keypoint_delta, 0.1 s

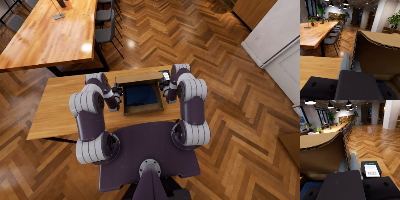R 101 706 577, -25 5 97, 96 -6 26, 7. L -268 708 521, -6 5 100, 100 6 5, 7. Base. Camera 1004, 0 89 45, 100 0 0

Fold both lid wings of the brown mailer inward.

R478502496536496511529500502 L522500504460498498470502492 B500500500
